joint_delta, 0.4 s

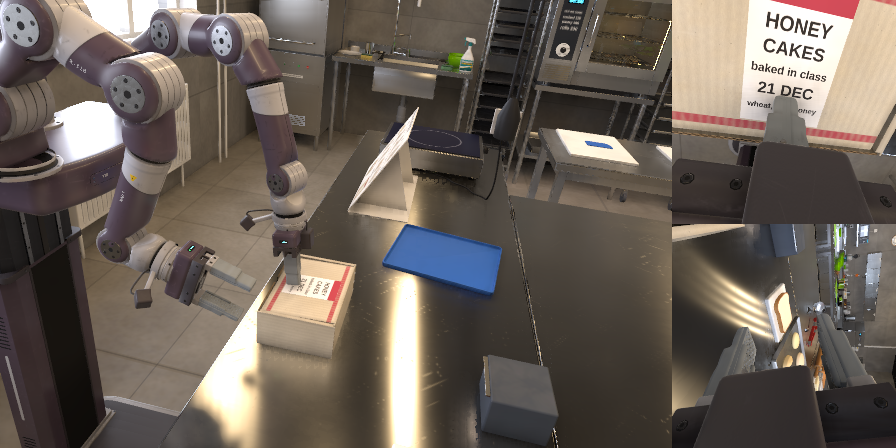R joints 1 37 67 97 -1 -93 -90, 449 -189 174, 95 1 -32, 32 0 95, 60. L joints -22 58 16 86 0 13 22, 485 21 91, 13 -5 -99, 0 -100 5, 0. Torso joints 893. Base. Camera 710 -854 691, -15 88 -46, 97 21 9

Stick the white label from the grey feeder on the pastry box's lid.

R496500497498504504501500 L501504500497497498501500 B500500500
